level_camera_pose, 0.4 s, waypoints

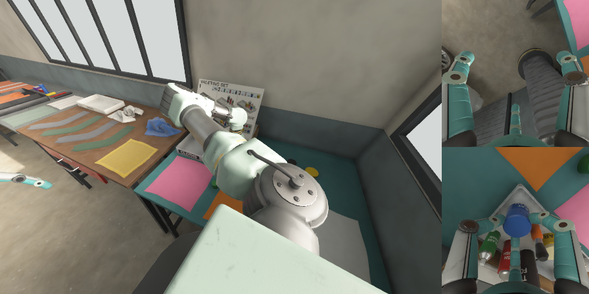R 78 567 567, 4 100 4, -98 3 20, 43, tips 0 -28 146, 29 17 145, -24 14 146. L -477 316 137, 0 100 0, 50 0 87, 142, tips 0 82 147, 71 -41 147, -71 -41 147. Base. Head -60 42. Camera 664, 0 67 74, 100 0 0
R520642392504600504402503520043t500500500i500500500m500500500 L381579284500600500550500587142t500500500i500500500m500500500 B500500500 E500500

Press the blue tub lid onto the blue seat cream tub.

R519643392504600503402503520028t501513495i481489493m517491492
